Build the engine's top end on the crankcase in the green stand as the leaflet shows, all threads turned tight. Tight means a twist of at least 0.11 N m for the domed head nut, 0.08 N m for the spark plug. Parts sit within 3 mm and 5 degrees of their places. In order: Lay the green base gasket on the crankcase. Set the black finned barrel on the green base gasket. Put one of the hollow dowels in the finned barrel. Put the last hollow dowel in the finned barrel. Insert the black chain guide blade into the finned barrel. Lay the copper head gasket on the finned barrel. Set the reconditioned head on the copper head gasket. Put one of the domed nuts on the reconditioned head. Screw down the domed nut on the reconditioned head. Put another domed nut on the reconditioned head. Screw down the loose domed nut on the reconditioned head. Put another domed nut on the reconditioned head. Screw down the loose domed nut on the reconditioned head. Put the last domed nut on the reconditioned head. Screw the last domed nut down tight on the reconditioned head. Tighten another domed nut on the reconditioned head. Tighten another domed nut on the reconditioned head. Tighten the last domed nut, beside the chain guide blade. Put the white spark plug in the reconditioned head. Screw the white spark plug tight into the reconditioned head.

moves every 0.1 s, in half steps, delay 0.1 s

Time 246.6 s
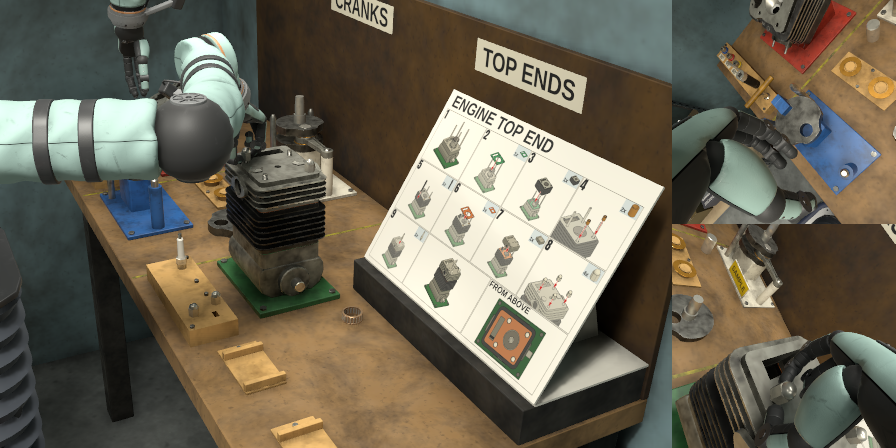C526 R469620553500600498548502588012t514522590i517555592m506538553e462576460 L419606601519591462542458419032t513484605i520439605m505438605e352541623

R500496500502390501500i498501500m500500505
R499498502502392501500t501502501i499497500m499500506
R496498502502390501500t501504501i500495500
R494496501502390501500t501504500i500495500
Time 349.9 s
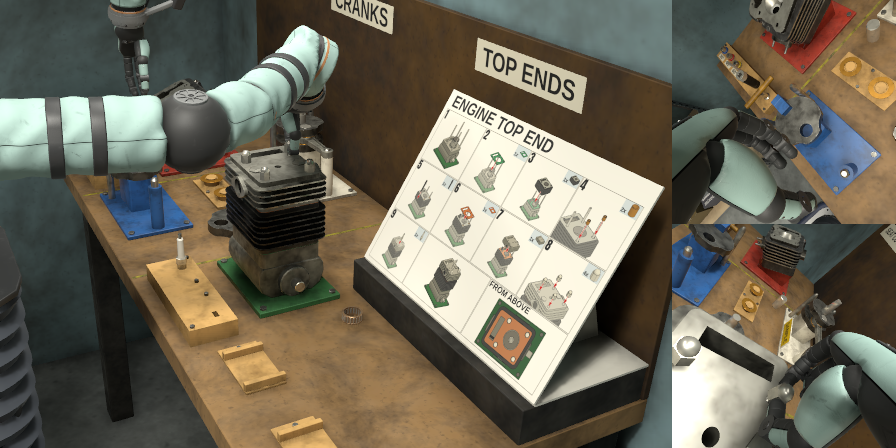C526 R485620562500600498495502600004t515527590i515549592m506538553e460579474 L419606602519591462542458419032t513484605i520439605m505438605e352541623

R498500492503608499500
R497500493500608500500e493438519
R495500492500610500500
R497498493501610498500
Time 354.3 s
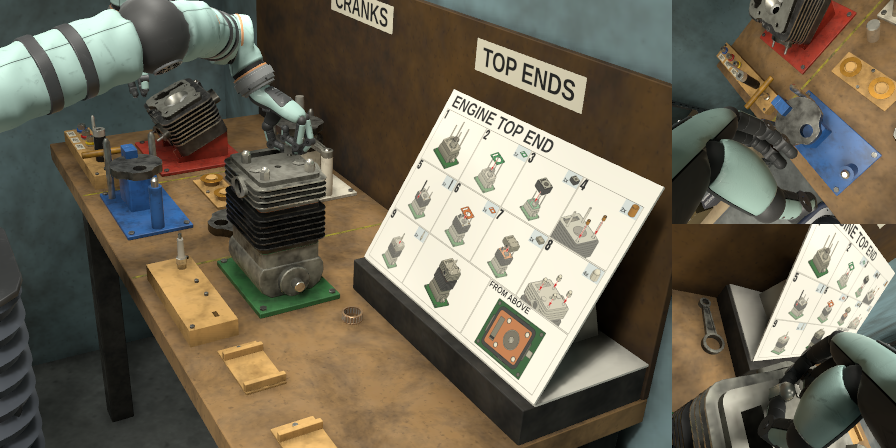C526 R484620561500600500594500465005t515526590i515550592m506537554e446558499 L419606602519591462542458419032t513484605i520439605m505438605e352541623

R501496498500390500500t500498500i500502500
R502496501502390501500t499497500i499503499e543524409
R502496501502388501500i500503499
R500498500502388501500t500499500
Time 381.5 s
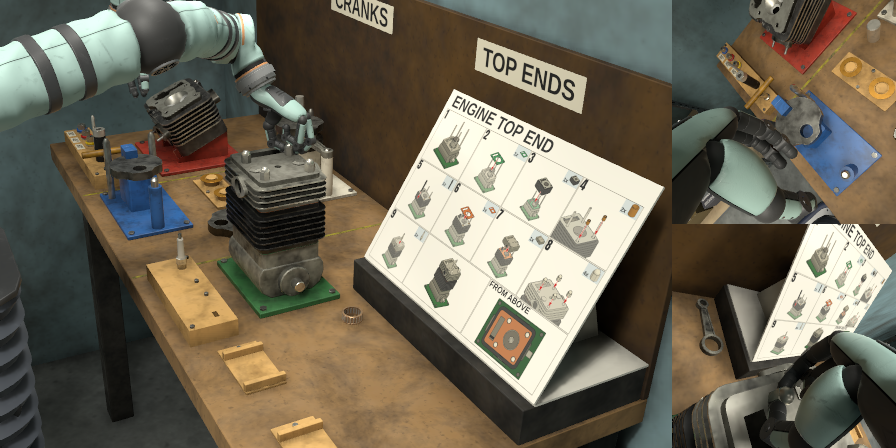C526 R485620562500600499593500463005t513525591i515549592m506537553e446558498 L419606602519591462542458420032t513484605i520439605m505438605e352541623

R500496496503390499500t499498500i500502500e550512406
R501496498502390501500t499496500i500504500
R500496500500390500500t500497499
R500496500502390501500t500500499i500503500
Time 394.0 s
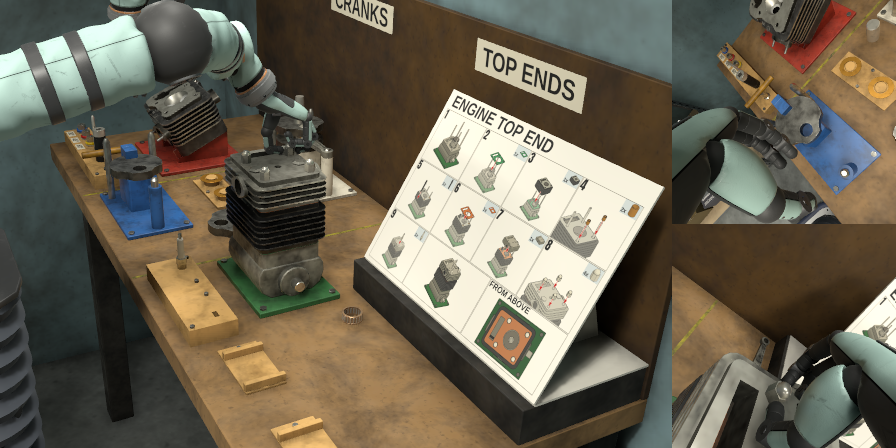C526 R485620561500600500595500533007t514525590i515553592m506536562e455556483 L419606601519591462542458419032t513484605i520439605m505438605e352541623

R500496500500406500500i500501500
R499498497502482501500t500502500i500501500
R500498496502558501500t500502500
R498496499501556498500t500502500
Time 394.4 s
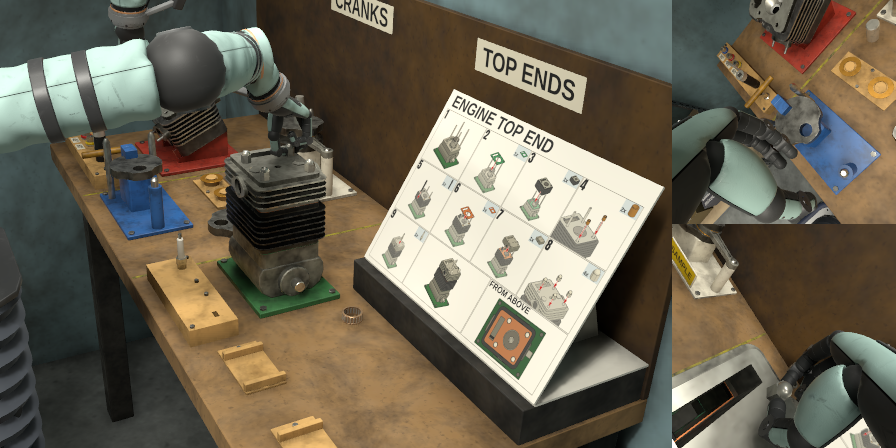C526 R485620561500600499577501564005t514528590i515553592m506536562e459561472 L419606601519591462542458419032t513484605i520439605m505438605e352541623

R497494501501522498500t500499500i500499500
Rt501503498i501495498m500500499
R500498496t501506497i501493497m500500497
R499498497500504500500t501505498i501495498
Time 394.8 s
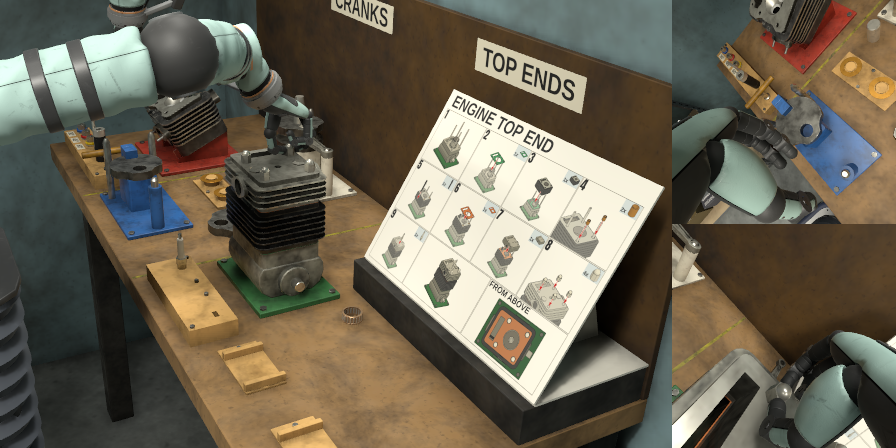C526 R485620561500600500587500549004t514528590i515552591m506536561e457558476 L419606602519591462542458419032t513484605i520439605m505438605e352541623

R498498496500522500500t501505498m500500497
R497498498500540500500i501496498m500500497
R497496498500530500500
Rt501506497i501494497m500500497
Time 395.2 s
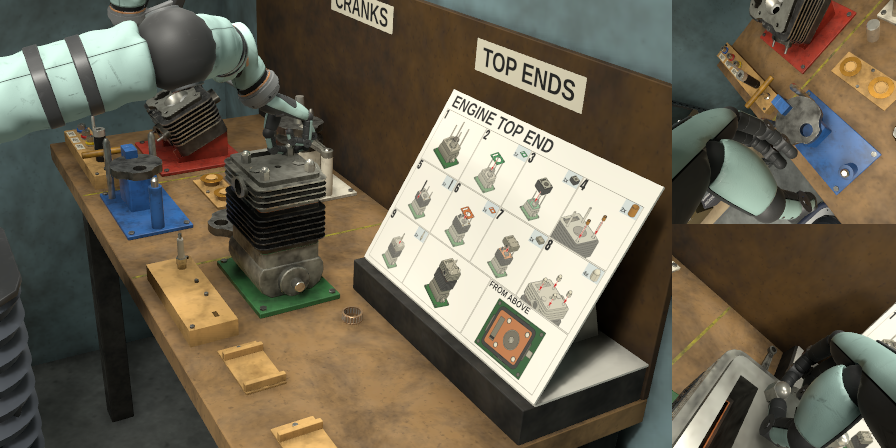C526 R485620561500600500595500531003t514528590i515551591m506536557e456557480 L419606602519591462542458419032t513484605i520439605m505438605e352541623

Rt502507497i501493497
Rt502509496i501492496m500500497
R498498499500504500500t502507497i501494497
R498498499500524500500t502505498i501496498m500501498e487492528
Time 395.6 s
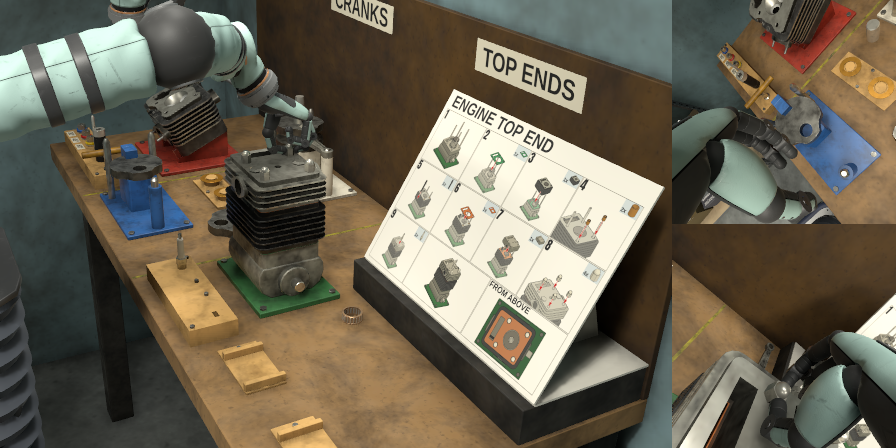C526 R485620561500600500595500530003t514528590i515551591m506536554e456557481 L419606601519591462542458419032t513484605i520439605m505438605e352541623

R498498499498540499500t502506497i501495498
R497496501499530497500t502508496i501494497m500501499
Rt503509496i501494497
R500496500500502500500t503510495i501492496
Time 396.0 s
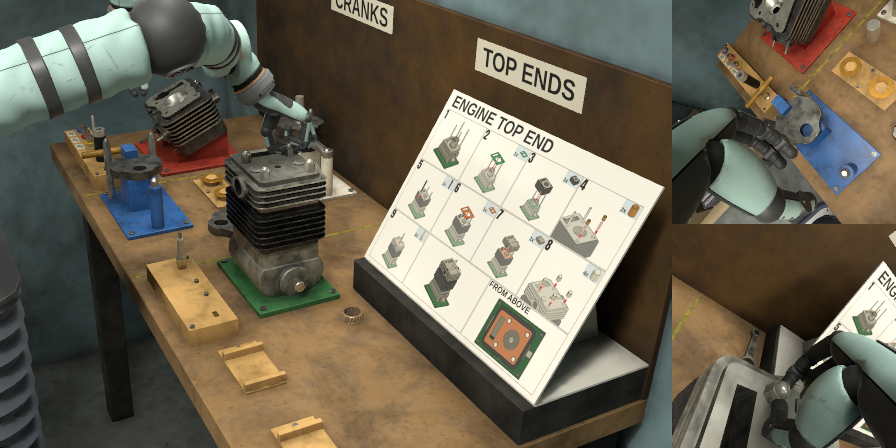C526 R485620560501600500600499510003t513528590i515550591m506537553e453555486 L419606602519591462542458419032t513484605i520439605m505438605e352541623

Rt504511494
R499496502500504500500t504512493i502491495
R497498501500522500500t504514493i502490495
R497496501500540500500
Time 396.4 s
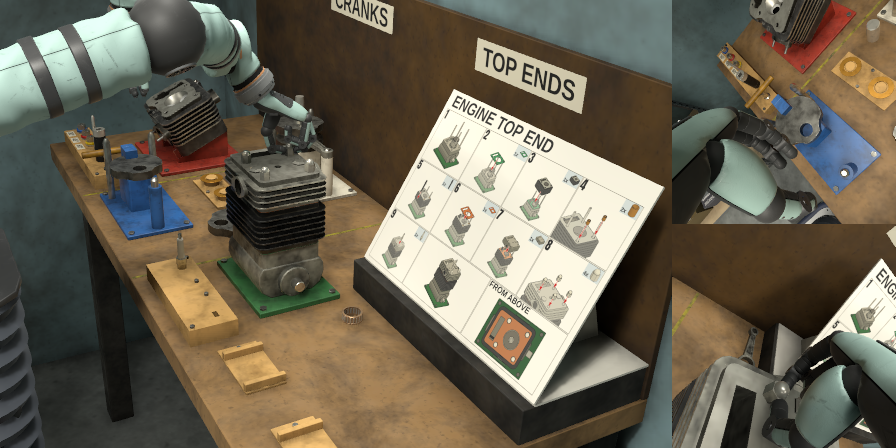C526 R485620560500600500600500506003t513528590i515549591m506537552e452555487 L419606601519591462542458419032t513484605i520439605m505438605e352541623

R498496503500530500500
hold
R499496502500502500500
hold
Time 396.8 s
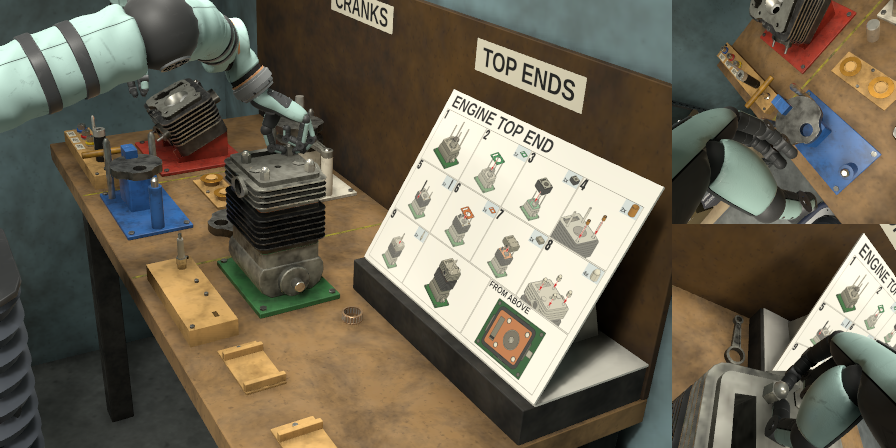C526 R484620560500600500599500489001t511530590i515549591m506537552e450555491 L419606601519591462542458419032t513484605i520439605m505438605e352541623

R499496502500504500500
R499498502500524500500
R496498502500540500500
R498496503500530500500t507513493
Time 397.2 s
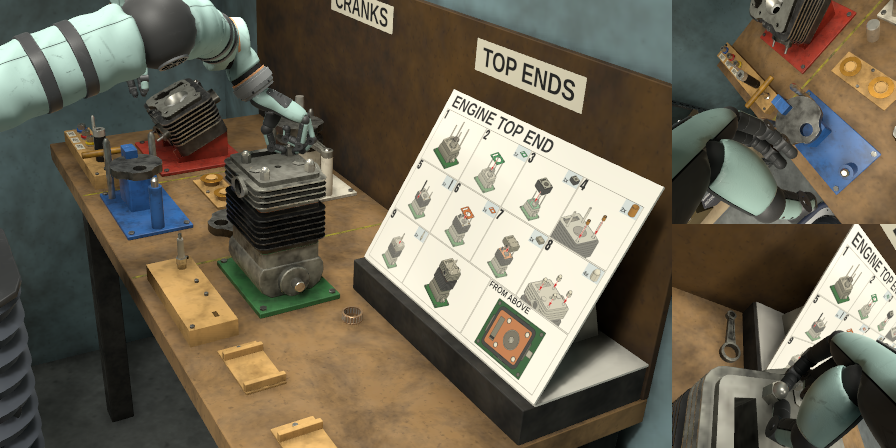C526 R484620560500600500597500477001t510530590i515549591m506537552e449555493 L419606601519591462542458419032t513484605i520439605m505438605e352541623

R498496503
Rt506513493i502489494
hold
hold
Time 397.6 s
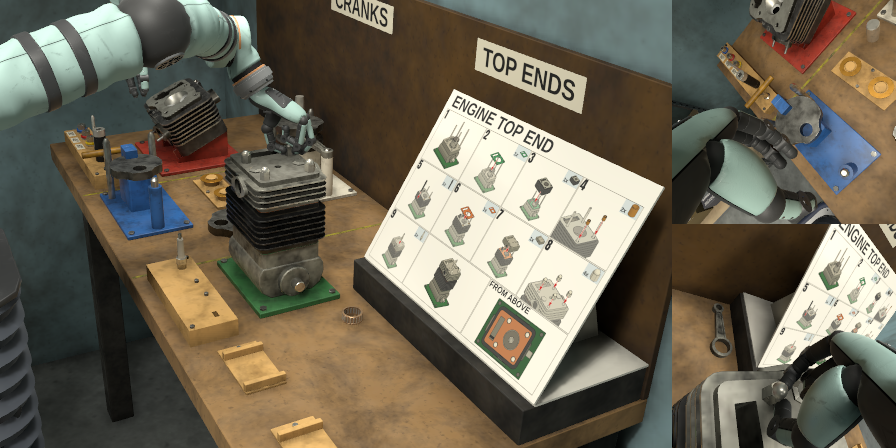C526 R484620560500600500595500468000t510531590i517548591m506537552e447555497 L419606601519591462542458419032t513484605i520439605m505438605e352541623

R499498509t505506496i499494496m500500502
R499498513499492497500t505497501i497502499m500500505
R499498513499454497500t504491502i497508501m500498507
R498498511500414500500t505490502i498509501m500499507
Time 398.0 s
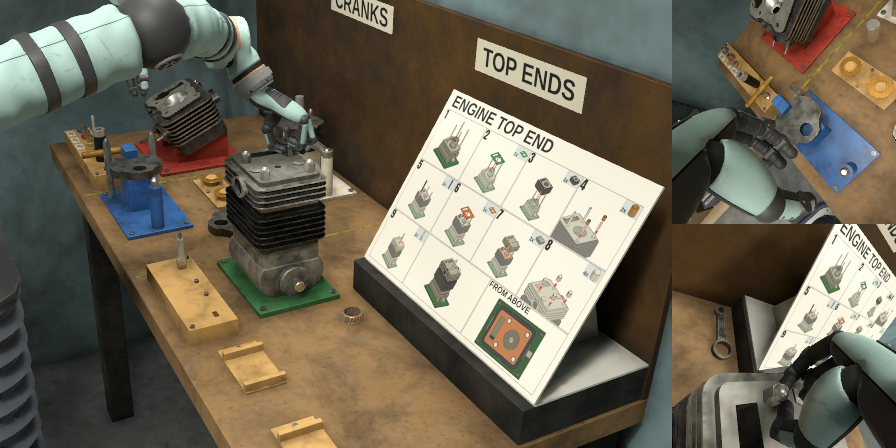C526 R485620561501600500597499475002t508529590i516550591m506537556e447556497 L419606601519591462542458419032t513484605i520439605m505438605e352541623

R501500503499398502500t506492501i499508501
R502498497499394502500t503497499i499503500m499501503
R499496494502392501500t501500499e537532419
R498496496502398501500i500499500
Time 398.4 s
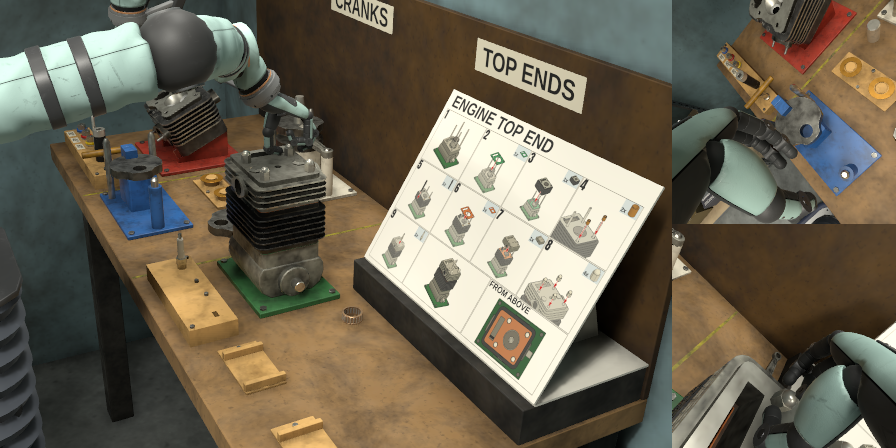C526 R485621562500600499587501549014t515521591i514558592m505536562e456558480 L419606602519591462542458420032t513484605i520439605m505438605e352541623

R499494497503438499500
R501496498503478499500
hold
hold
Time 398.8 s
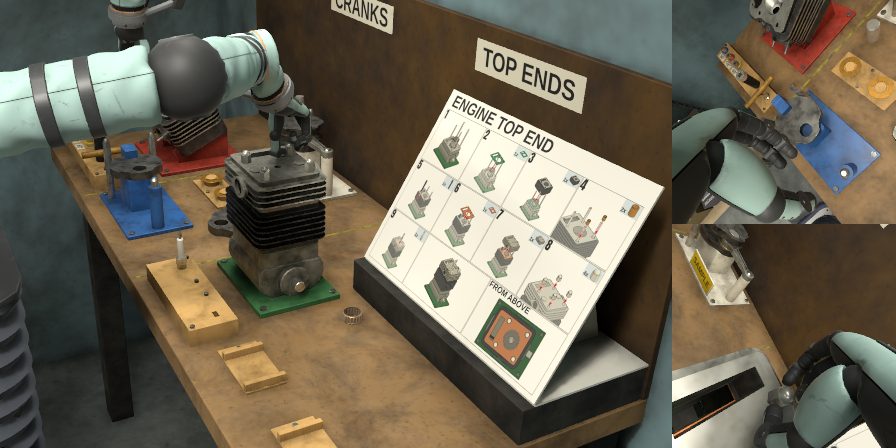C526 R485620562501600500562500578013t514522591i514557592m505537562e460563471 L419606602519591462542458419032t513484605i520439605m505438605e352541623

hold
hold
hold
R500498500
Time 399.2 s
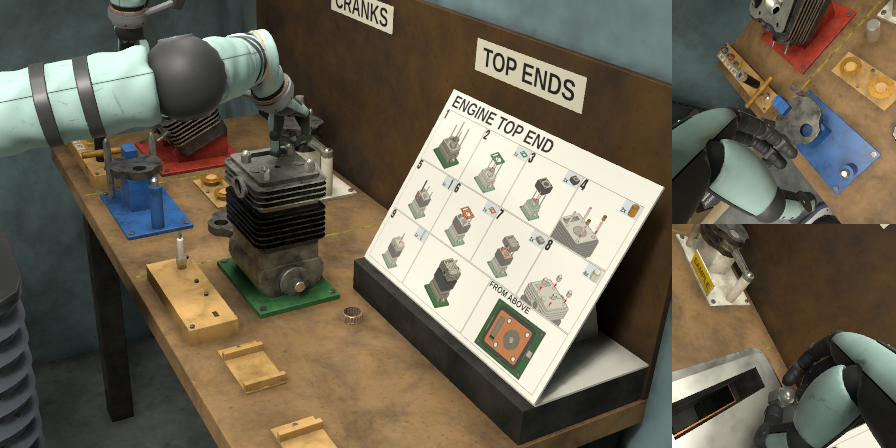C526 R485620562501600500562500578013t514522591i514557592m505537562e460563471 L419606602519591462542458419032t513484605i520439605m505438605e352541623

hold
hold
hold
R497496493
R496494491t500502500i500497500
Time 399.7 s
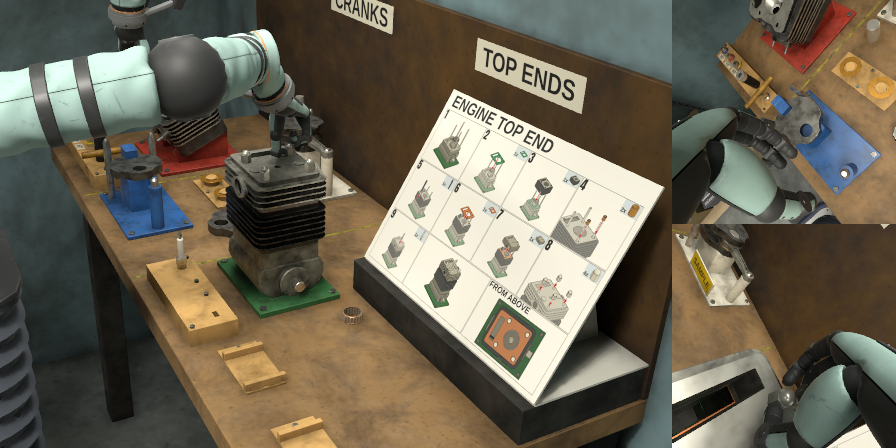C526 R485620563501600500562500578013t514522591i514557592m505537562e460563471 L419606602519591462542458419032t513484605i520439605m505438605e352541623

R495496492499500502500t500504500i501495500
Rt500504500i501495500
Rt500503500i501494500
Rt500502500i500494500
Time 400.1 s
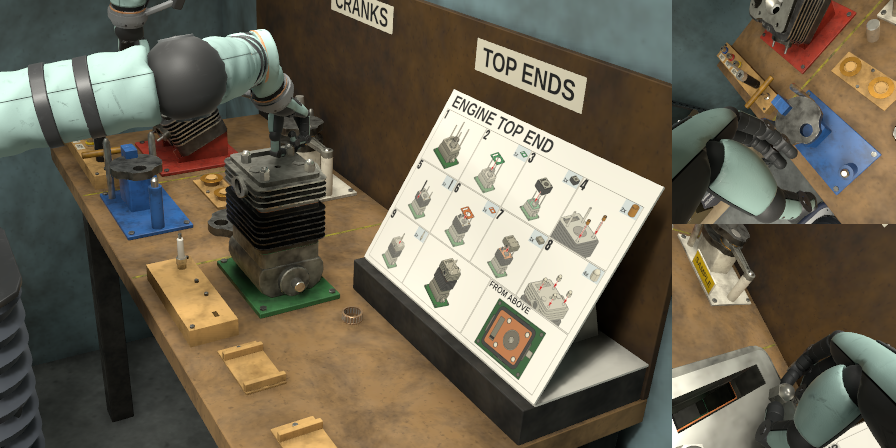C526 R485620561500600500562500578008t514525591i515553592m505537562e460563470 L419606602519591462542458419032t513484605i520439605m505438605e352541623

Rt500502500i500499500
Rt500502500i500501499
R498496496t500501498i501495497
Rt501508495i502487493m501500498
Rt502515491i504481488m501500497
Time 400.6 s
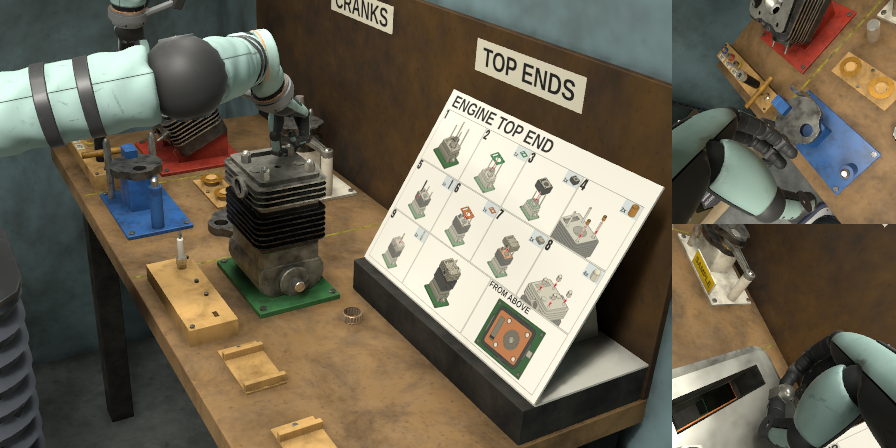C526 R485620562500600499562501578005t515527591i515552592m505537562e460563470 L419606602519591462542458419032t513484605i520439605m505438605e352541623

R497496498501508498500t502516491i504481488
R496496495500546500500t502517490i504481487m500500497
R496498495500586500500
R495498497501606498500t503517490m500500497
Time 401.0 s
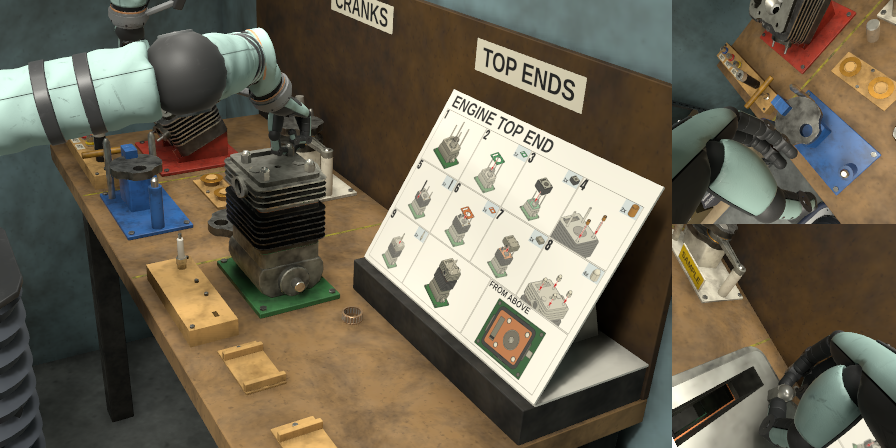C526 R485620562499600500573501568003t514528590i516550592m506537559e459561473 L419606602519591462542458419032t513484605i520439605m505438605e352541623

R496496495501602498500e460472586
R496496495499564497500
Rm500500498
R497496493500504500500
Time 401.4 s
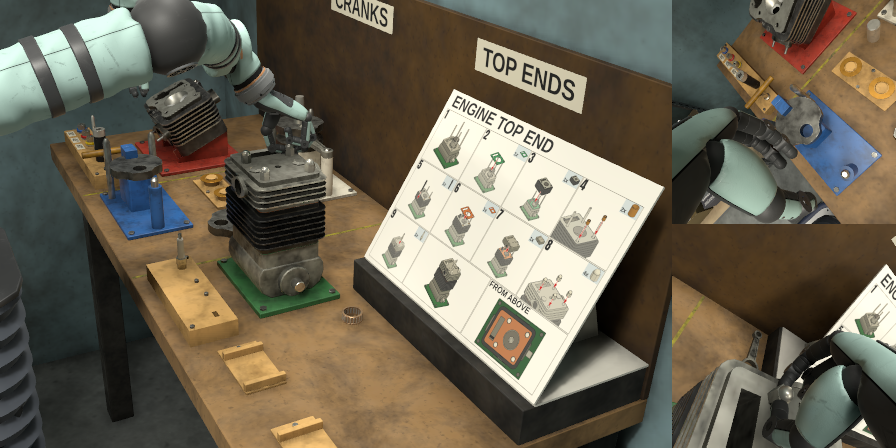C526 R485620562500600500600500508003t512528590i516550592m506537556e452554487 L419606602519591462542458419032t513484605i520439605m505438605e352541623

hold
R498496496m500501498
hold
hold
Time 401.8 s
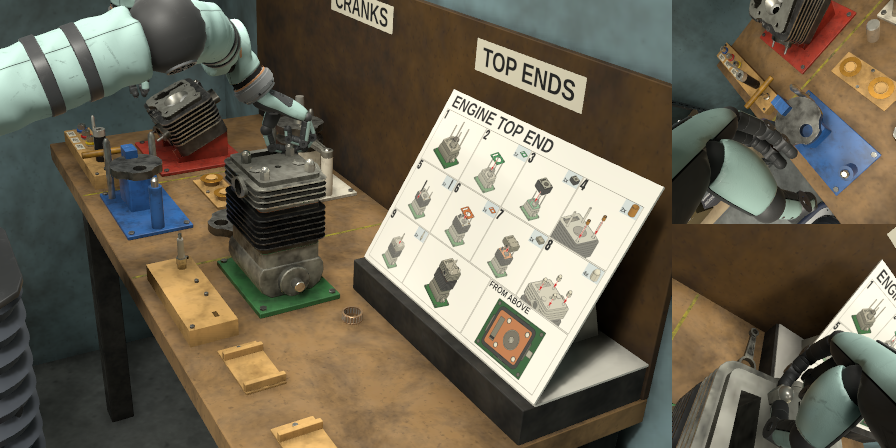C526 R485620562500600500600500507003t512528590i516550592m506537554e452554488 L419606602519591462542458419032t513484605i520439605m505438605e352541623

hold
R498496496500500500500
Rt506517489
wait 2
Rt506517491i503481487
Rt503508496i501490495
Rt500499500i500499500
Ri500501500
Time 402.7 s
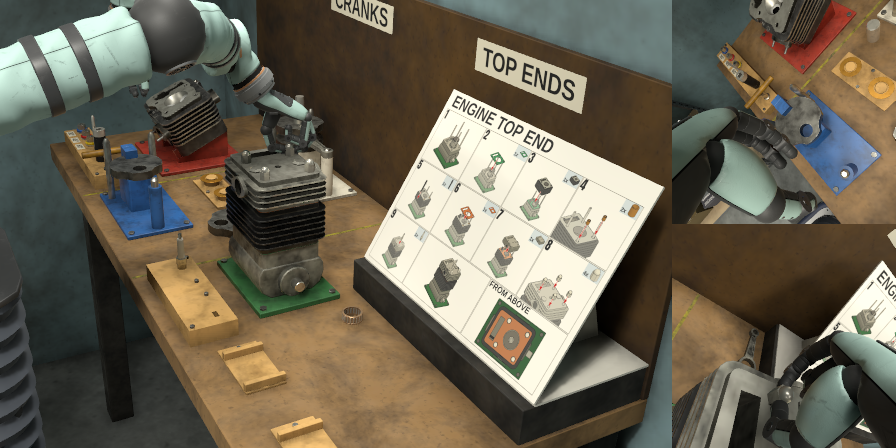C526 R485620562501600500600500508004t512528590i516550592m506538553e452554488 L419606602519591462542458419032t513484605i520439605m505438605e352541623

Rt500498500i500502500
Rt500498500i500503500
Rt500496500i500504500
Rt501496500i499506499m500499504
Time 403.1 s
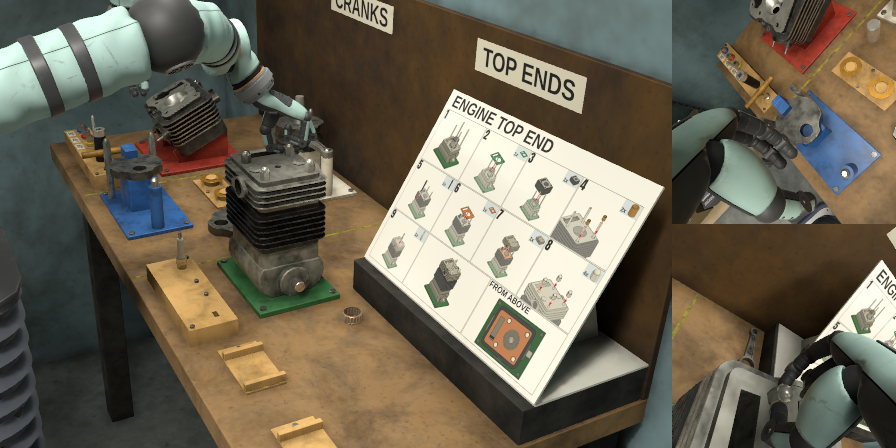C526 R484620561500600500600500507007t512525590i516553593m506538553e452554488 L419606602519591462542458419032t513484605i520439605m505438605e352541623

Rt502497500i499504499m500499506
Ri499502499m500499506
Rm500500505
R498482496i499500500
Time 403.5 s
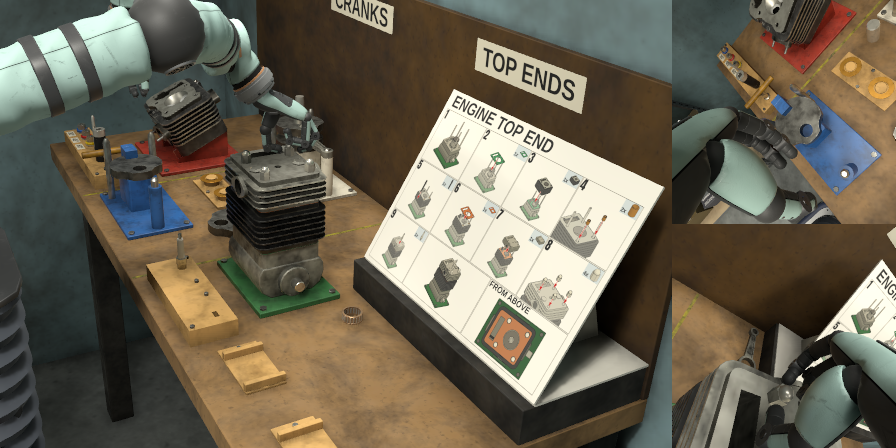C526 R485620561500600500600500507012t513522590i515557592m506537559e452554488 L419606602519591462542458419032t513484605i520439605m505438605e352541623

R499460494m500500502
R495458485500490500500
R490470475502476501500m500500501
R490482468502468501500
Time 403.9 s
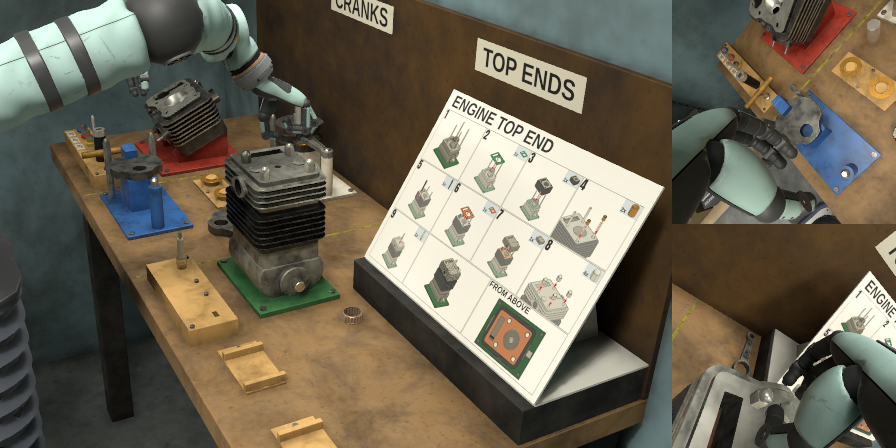C526 R484614560501600500599499513012t514522590i514557592m506537562e452551485 L419606602519591462542458419032t513484605i520439605m505438605e352541623

R491492466500466500500
R491496466499464502500
R490498468499464502500
R490498468500466500500
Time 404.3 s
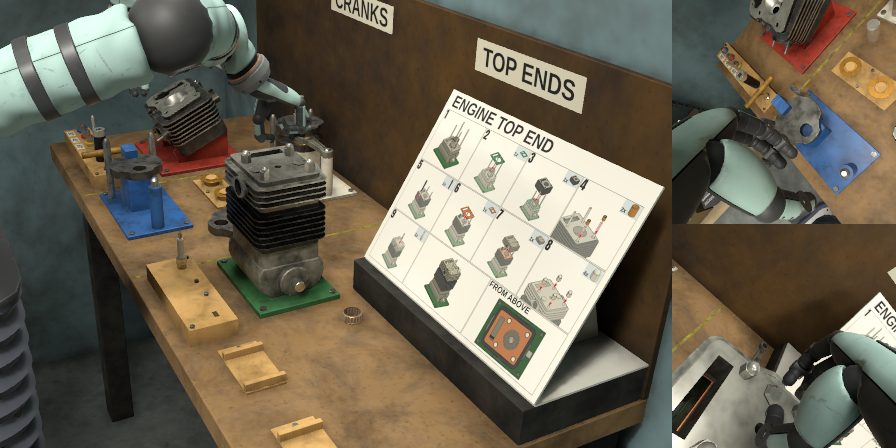C526 R482612553500600500592500539013t514522590i514557592m506537562e456550472 L419606602519591462542458419032t513484605i520439605m505438605e352541623

R490498468500466500500
R488496466502464501500
R487496468501464503500
R490498468499464502500
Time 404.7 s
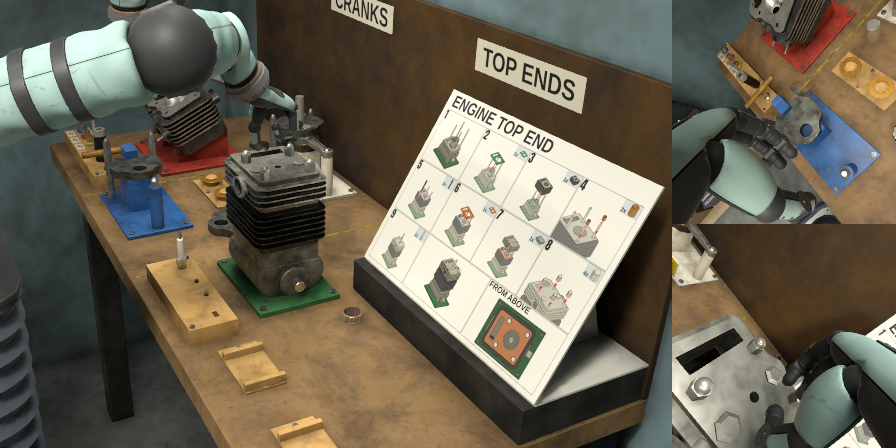C526 R480612546500600500578499562013t514522590i514557592m506537562e459552459 L419606602519591462542458419032t513484605i520439605m505438605e352541623

R490498468500464500500
R489498469500466500500
R489498469499468502500
R490508475501472503500
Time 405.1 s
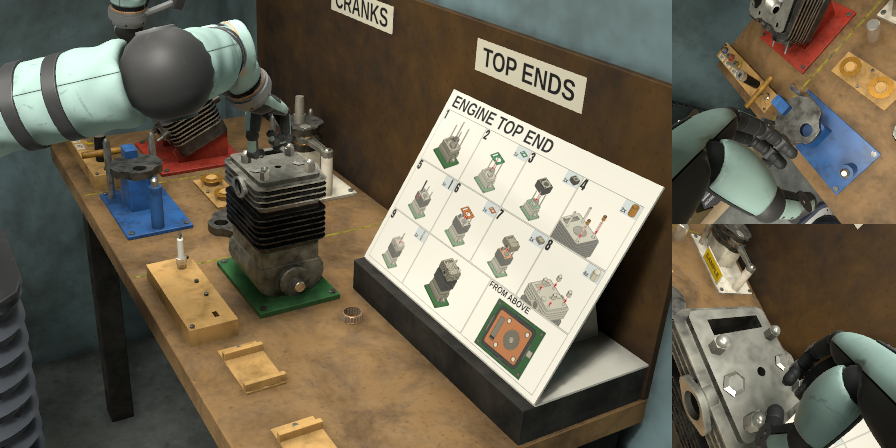C526 R478612539500600500559500581013t514522590i514557592m506537562e460555448 L419606601519591462542458419032t513484605i520439605m505438605e352541623

R493524484502482501500
R495532492500490500500
R498532496
R498520499e503508507
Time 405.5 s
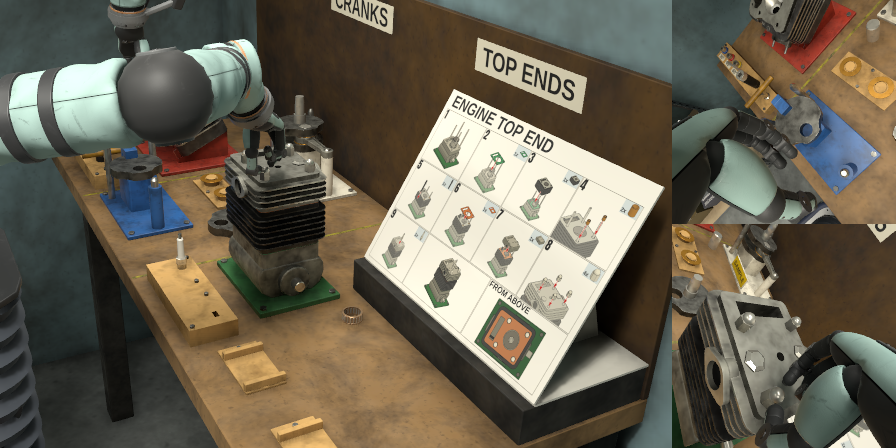C526 R477619536500600500548500588013t514522590i514557592m506537562e460560443 L419606601519591462542458419032t513484605i520439605m505438605e352541623

R496506500e500496507
Re501502503
R498496499
hold
